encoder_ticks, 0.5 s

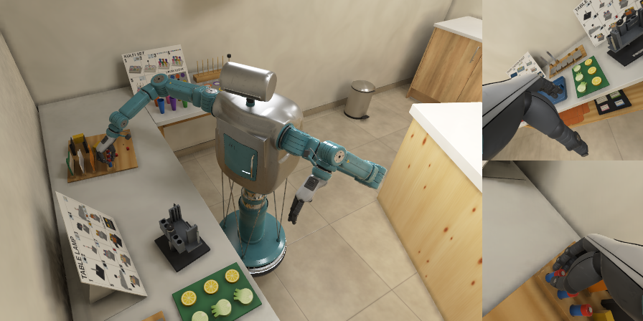R joints 104 85 -114 88 76 -36 24, 494 -563 70, 0 0 -100, 98 -21 0, 12, tips 15 31 124, 24 55 125, 6 60 125. L joints 133 109 -81 136 95 -94 27, 309 420 302, 0 0 -100, -100 0 0, 96, tips 15 12 123, 21 -106 124, 4 -106 125. Torso joints 284. Base. Camera 992 698 1129, -59 -47 -66, -65 76 3
3228,3016,747,3047,2915,1636,2322,12,15,31,124,24,55,125,6,60,125,3558,3294,1121,3595,3129,983,2352,96,15,12,123,21,-106,124,4,-106,125,284,0,0,2048

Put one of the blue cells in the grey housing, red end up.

3239,3023,760,3056,2917,1613,2315,0,16,42,121,23,51,124,6,55,123,3558,3294,1121,3595,3129,983,2351,96,15,12,123,21,-106,124,4,-106,125,284,0,0,2048
